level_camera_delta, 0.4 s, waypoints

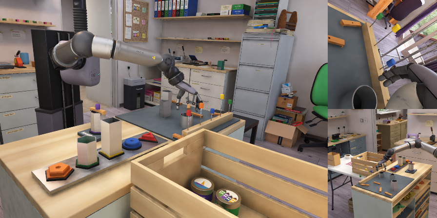R 108 252 882, 0 100 0, 100 0 -3, 62, tips 13 2 104, 20 77 105, 5 76 105, -8 34 55. Base. Camera 340, 1 28 96, 100 -5 0

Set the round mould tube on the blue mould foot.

R498532500500500500499t500500500i500500500m500499500r500500500 B500500500
